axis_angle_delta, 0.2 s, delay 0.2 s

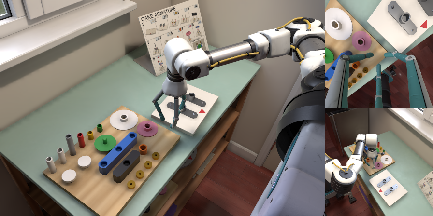R 432 -334 109, 1 1 -100, -95 -30 -1, 39, tips 0 -26 200, 22 13 200, -22 13 199. Base. Camera 86 277 830, 39 -62 -69, -81 -58 7

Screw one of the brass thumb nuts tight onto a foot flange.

position: -1.9 8.6 -1.6; rotation: -0.01 0.01 1.00 19.5; gripper: 3.9; thumb: 0.0 0.0 0.0; index: 0.0 0.0 0.0; middle: 0.0 0.0 0.0
